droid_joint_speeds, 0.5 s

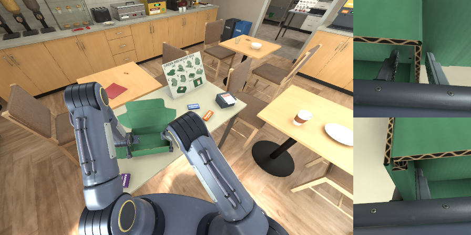R joints -50 78 -25 82 -24 8 48, 541 133 23, 48 15 -87, -30 95 0, 9. L joints 9 48 -23 116 -8 -22 1, 473 364 20, 51 14 -85, -28 96 -1, 42. Torso joints 569. Base. Camera 50 13 780, 65 10 -75, 15 -99 0

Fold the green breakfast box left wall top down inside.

[0.00, 0.00, 0.00, 0.00, 0.00, 0.00, 0.00, 1.00, -0.01, -0.58, -0.04, 0.51, -0.14, -0.07, -0.06, 0.42, 0.001, 0.000, 0.000, 0.000]
